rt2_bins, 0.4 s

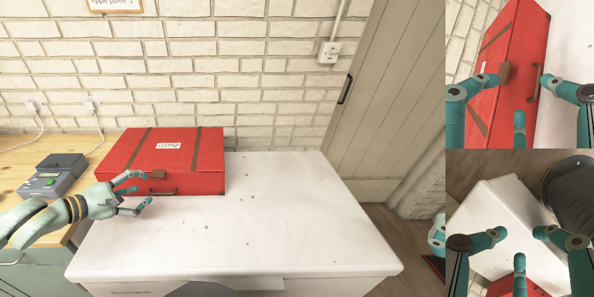R 319 -238 279, 14 5 -99, -61 79 -4, 40, tips 0 -28 147, 24 14 146, -24 14 147. L 384 386 120, 87 -27 -41, -45 -77 -45, 62, tips 0 39 147, 34 -19 147, -34 -19 147. Base. Head 20 36. Camera 105 31 547, 76 27 -59, 34 -94 0

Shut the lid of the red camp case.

0 128 128 128 128 128 128 184 128 128 128 128 128 128 128 128 128 115 132 137 128 128 128 118 128 133 128 132 126 128 124 125 128 128 128 128 128 128
